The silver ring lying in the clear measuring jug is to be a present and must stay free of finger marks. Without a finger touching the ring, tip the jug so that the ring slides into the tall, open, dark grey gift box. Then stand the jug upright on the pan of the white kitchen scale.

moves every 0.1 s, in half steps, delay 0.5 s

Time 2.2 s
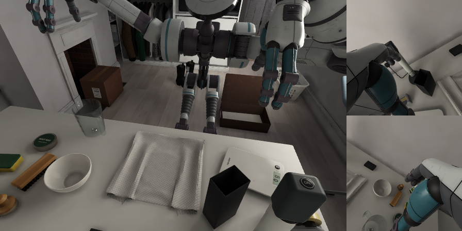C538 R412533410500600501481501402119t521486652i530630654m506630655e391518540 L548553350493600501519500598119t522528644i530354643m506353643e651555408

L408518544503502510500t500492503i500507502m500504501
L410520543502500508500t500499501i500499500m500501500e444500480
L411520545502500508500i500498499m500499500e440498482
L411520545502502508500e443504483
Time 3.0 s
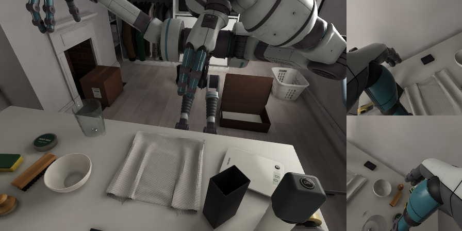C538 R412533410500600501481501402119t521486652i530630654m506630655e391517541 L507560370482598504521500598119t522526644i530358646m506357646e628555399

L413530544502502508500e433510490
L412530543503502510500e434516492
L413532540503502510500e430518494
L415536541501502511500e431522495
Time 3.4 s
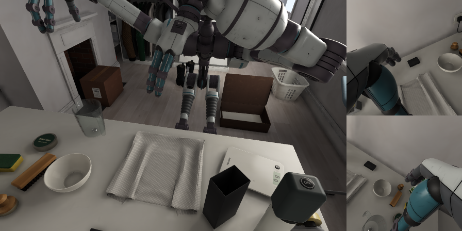C538 R412533410500600501481501402119t521486652i530630654m506630655e391518540 L490565379476597506522499598119t522528644i530356645m506356646e617556396

L414536543501502511500e432524497
L415538541503502510500e433526499
L417542540503502512500e438528501
L417544540502502513500e439530503
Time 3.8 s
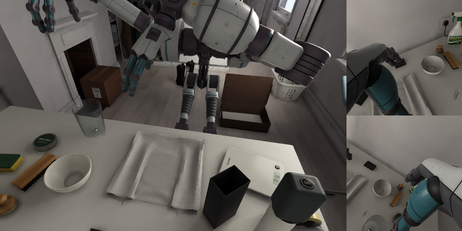C538 R412533410500600501481501402119t521486652i530630654m506630655e391517541 L468572389470595508523499597119t522528644i530356645m506356646e598559394

L419548539502502513500e440532505
L423554537503502512500
L425556534502502514500
L431562531502502514500
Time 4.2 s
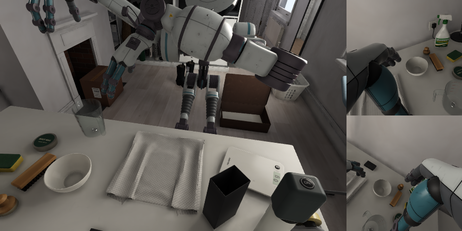C538 R412533410500600501481501402119t521486652i530630654m506630655e391518540 L449581399463592510525499597119t522528644i530356645m506356646e583565394

L441560526504502513500e463552507
L455556517503502512500e476546505
L470550512501500511500e488544503
L481540507503500510500e496538502
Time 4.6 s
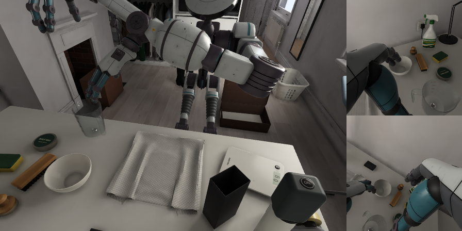C538 R412533410500600501481501402119t521486652i530630654m506630655e391518540 L431592407456589513527500596119t522528644i530356645m506356646e570573395

L489526505
hold
L500502500499500503500
L500500500
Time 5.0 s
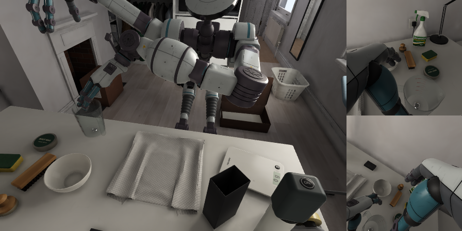C538 R412534410500600501481501402119t521486652i530630654m506630655e391518540 L421603411450585515528500596119t522528644i530356645m506356646e564581396

hold
L494506501e498488501
L486518502e494470501
L479526503500502500500e490462503
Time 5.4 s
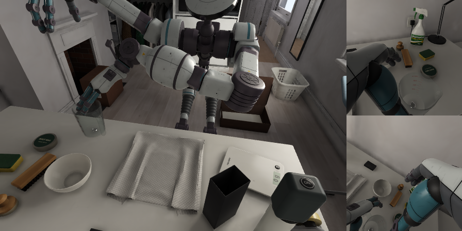C538 R412534410500600501481501402119t521486652i530630654m506630655e391518540 L418607412446583516528500596119t522528644i530356645m506356646e564586397

L476532505e487464504
L476536505e483478506
L476538505e478504506
L477536507e477518507
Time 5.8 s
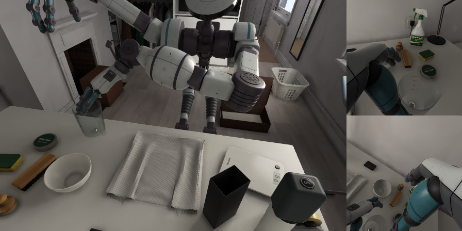C538 R412533410500600501481501402119t521486652i530630654m506630655e391518541 L417608412446583516528500596119t522528644i530356645m506356646e563586397

L478536506e481520507
L480526505500500500500
L485520505
L491514504
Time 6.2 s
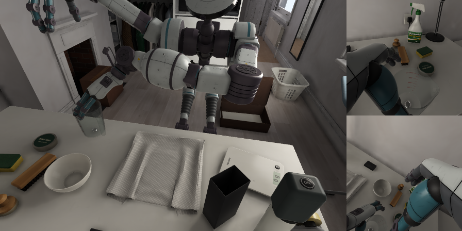C538 R412533410500600501481501402119t521486652i530630654m506630655e391517541 L412616413446583516529500596119t522528644i530356645m506356646e560579398

L498508501
hold
hold
Lt498500500i501503502m500502502
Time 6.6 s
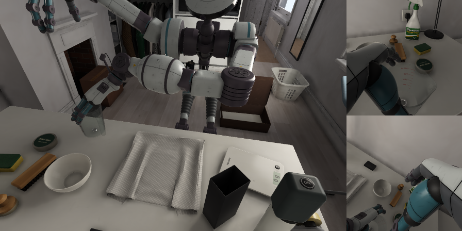C538 R412533410500600501481501402119t521486652i530630654m506630655e391517541 L407623415446583516529500596119t522528644i530356645m506356646e555583399

Lt489494503i501509505m500512505
Lt491483507i501517506m500516504
Lt490488505i501517505m499517503
Lt496486504i500517504m499515502
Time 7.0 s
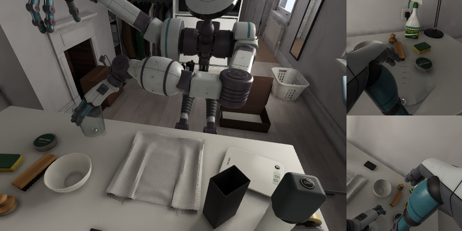C538 R412534410500600501481501402119t521486652i530630654m506630655e391517541 L407624415446583516529500596119t522528644i530356645m506356646e555584400

Lt498484504i499509504m500513503
Lt499478505i499517503m500512503
Lt502473505i499518502m500513502
Lt502475505i499518502m500514501
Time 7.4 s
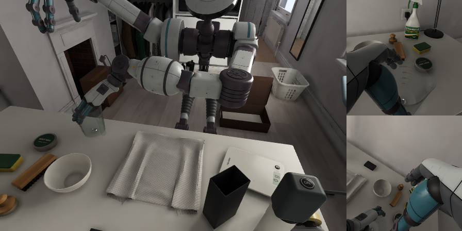C538 R412534410500600501481501402119t521486652i530630654m506630655e391517541 L407624415446583516529500596119t512518648i531369650m506369651e555584400

Lt503475505
L498500501
hold
hold
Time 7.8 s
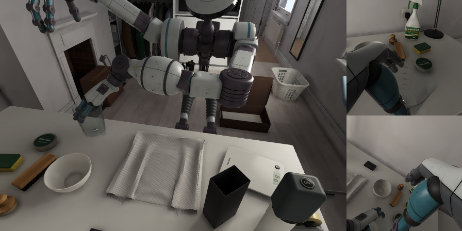C538 R412533410500600501481501402119t521486652i530630654m506630655e391517541 L407624415446583516529500596114t508511650i531375652m505378653e555584399

L500490500
L500480500
L500470500
L500464500e502476499
L500462500e502474499
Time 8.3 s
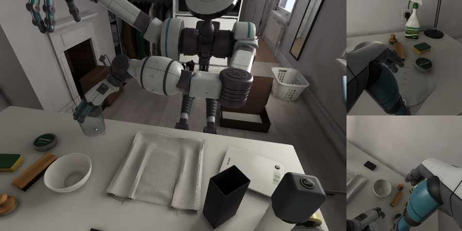C538 R412534410500600501481501402119t521486652i530630654m506630655e391517541 L407624415446583516529500596113t509510651i531375652m505378654e555584400

L502468499e500480500
L502482499
hold
hold
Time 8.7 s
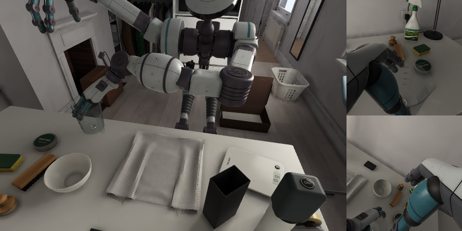C538 R412534410500600501481501402119t521486652i530630654m506630655e391517541 L407619415446583516529500596113t509510651i531375652m505378654e555582400

hold
L512478497500494500500e506468499
L524454491500486500500e513426500
L539436484499480498500e516422501
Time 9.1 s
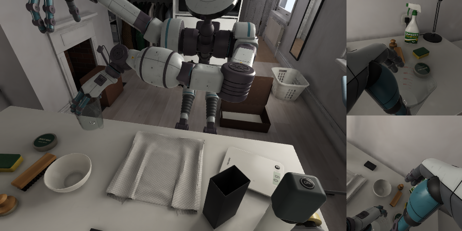C538 R412534410500600501481501402119t521486652i530630654m506630655e391518541 L407614415446583516529500596113t509510651i531375652m505378654e555578400

L550434480498478496500e522434500
L562434472498476496500e536408505
L571436463497476495500e547404506
L577438463497476495500e548430503
L583450460498478492500e551454500
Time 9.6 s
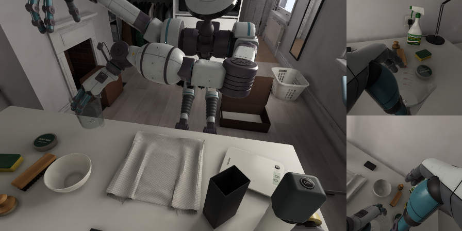C538 R412534410500600501481501402119t521486652i530630654m506630655e391518541 L409609414445583514524500597113t509510651i531375652m505378654e556571399

L582450454497478490500e554454501
L587462454497480490500e554464501
L587466454497482490500e558468501
L587468451498482487500e555470503
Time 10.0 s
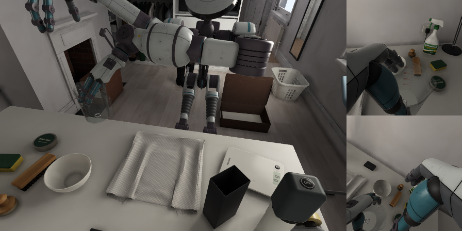C538 R412534410500600501481501402119t521486652i530630654m506630655e391518540 L425594406446584501504501600113t509510651i531375652m505379654e567551400

L587472451498482487500e555470504
L587474451498482486500e555474504
L589478450498484486500e555480504
L588482448499484485500e556480506
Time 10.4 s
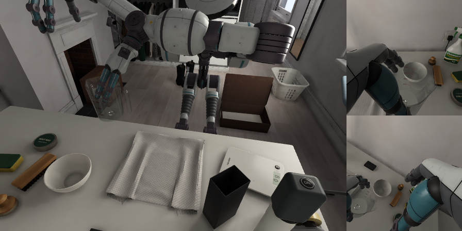C538 R412534410500600501481501402119t521486652i530630654m506630655e391518541 L441585397450586492490503599113t509510651i531375652m505379654e576544400

L590486448498484483500e553480508
L588488448498486483500e551482509
L588490448500486482500e551484509
L588492447500486482500e546488509
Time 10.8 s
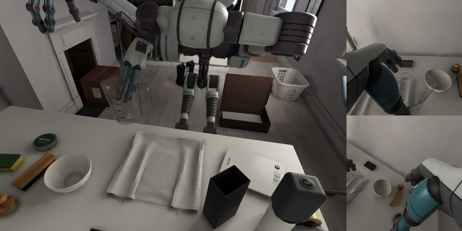C538 R412534410500600501481501402119t521486652i530630654m506630655e391518541 L460579387459590485477506597113t509510651i531375652m505379654e589538400

L587494445499486480500e542490509
L587496445501486479500e540490510
L588498447501488479500e538490510
L586500448500488478500e534490510
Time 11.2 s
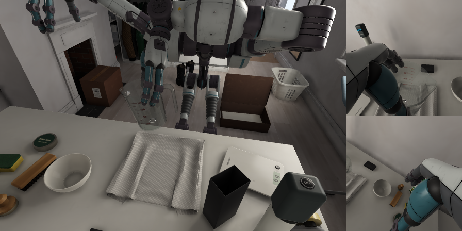C538 R412534410500600501481501402119t521486652i530630654m506630655e391518541 L480576375470593480467510594113t509510651i531375652m505379654e601534401

L585504446502488477500e529492508
L584504444504488476500e526494508
L584508444503488474500e521494507
L584512444504490471500e516496506
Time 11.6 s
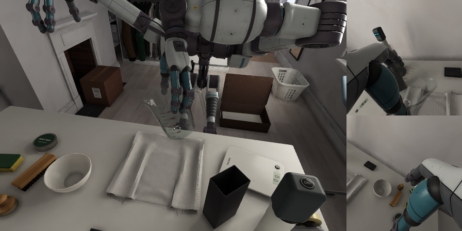C538 R412534410500600501481501402119t521486652i530630654m506630655e391518540 L500575363485597478459514590113t509510651i531375652m505379654e612532403

L582512445505490469500e512494506
L580516446505490469500e504496503
L579520447507490468500
L577524447508492465500
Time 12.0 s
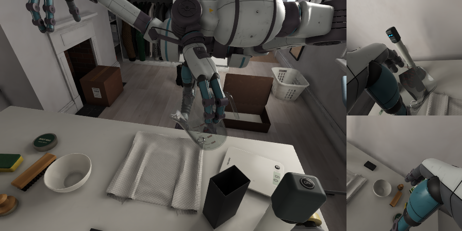C538 R412533410500600500481501402119t521486652i530630654m506630655e391518541 L520575351503598480454519587113t509510651i531375652m505379654e619531405

L568526452508494465500e488500497
L556524460507496468500e483498497
L542518468505498473500e485500496
L532516478503498479500e485500496
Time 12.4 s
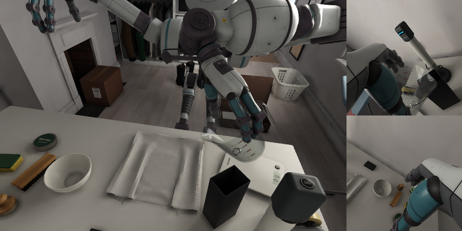C538 R412533410500600501481501402119t521486652i530630654m506630655e391518541 L540579339526595485453526584113t509510651i531375652m505379654e622530406

L517510490503500488500e489502496
hold
hold
L498498501
